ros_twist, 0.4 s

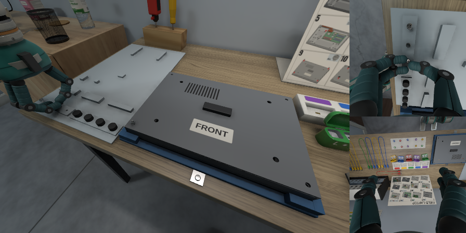R 398 -388 484, 0 0 -100, 0 100 0, 126, tips 0 -75 146, 12 74 147, -12 74 147. L 289 391 9, -4 0 -100, 100 0 -4, 0, tips 0 10 130, 12 -9 132, -12 -5 130. Base. Head 22 49. Camera 178 29 236, 61 24 -75, 37 -93 0

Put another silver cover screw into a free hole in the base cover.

right_twist: {linear: {x: 0.000, y: 0.000, z: 0.000}, angular: {x: 0.00, y: 0.00, z: 0.00}}
right_gripper: {position: 0.126}
right_thumb: {thumb_x: 0.000, thumb_y: 0.000, thumb_z: 0.000}
right_index: {index_x: 0.000, index_y: 0.000, index_z: 0.000}
right_middle: {middle_x: 0.000, middle_y: 0.000, middle_z: 0.000}
left_twist: {linear: {x: -0.001, y: 0.000, z: 0.005}, angular: {x: 0.00, y: 0.00, z: 0.00}}
left_gripper: {position: 0.000}
left_thumb: {thumb_x: 0.000, thumb_y: 0.000, thumb_z: 0.000}
left_index: {index_x: 0.000, index_y: 0.000, index_z: 0.000}
left_middle: {middle_x: 0.000, middle_y: 0.000, middle_z: 0.000}
cmd_vel: {linear: {x: 0.000, y: 0.000}, angular: {z: 0.000}}
head: {pan: 0.00, tilt: 0.00}
